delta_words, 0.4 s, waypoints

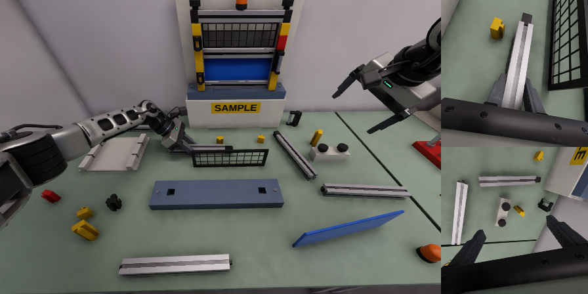R 340 236 366, 0 92 40, -50 -35 79, 110. L -100 458 449, 64 77 0, 1 -1 -100, 30. Base. Head 0 45. Camera 478, 0 71 71, 100 0 0

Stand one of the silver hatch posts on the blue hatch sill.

R right 0 L left 2 up 85 near 19 close 30 B500500500 E501499
